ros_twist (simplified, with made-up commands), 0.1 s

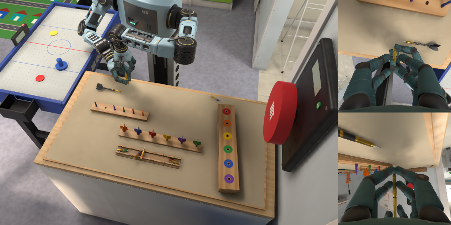R 365 46 85, 29 81 -51, -93 37 5, 0, tips 19 -6 131, 19 7 131, -19 10 131, -19 -11 131. L 357 51 164, -3 2 -100, 40 -92 -3, 16, tips 18 16 131, 19 -16 131, -19 -16 131, -19 16 131. Base. Camera 1106 706 1142, -51 -28 -81, -48 88 0

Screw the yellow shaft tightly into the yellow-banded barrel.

right_twist: {linear: {x: 0.000, y: 0.000, z: 0.000}, angular: {x: 0.00, y: 0.00, z: 0.00}}
right_gripper: {position: 0.000}
right_thumb: {thumb_x: 0.000, thumb_y: 0.000, thumb_z: 0.000}
right_index: {index_x: 0.000, index_y: 0.000, index_z: 0.000}
right_middle: {middle_x: 0.000, middle_y: 0.000, middle_z: 0.000}
right_ring: {ring_x: 0.000, ring_y: 0.000, ring_z: 0.000}
left_twist: {linear: {x: -0.002, y: 0.000, z: 0.003}, angular: {x: 0.00, y: 0.00, z: 0.00}}
left_gripper: {position: 0.016}
left_thumb: {thumb_x: 0.000, thumb_y: 0.000, thumb_z: 0.000}
left_index: {index_x: 0.000, index_y: 0.000, index_z: 0.000}
left_middle: {middle_x: 0.000, middle_y: 0.000, middle_z: 0.000}
left_ring: {ring_x: 0.000, ring_y: 0.000, ring_z: 0.000}
cmd_vel: {linear: {x: 0.000, y: 0.000}, angular: {z: 0.00}}
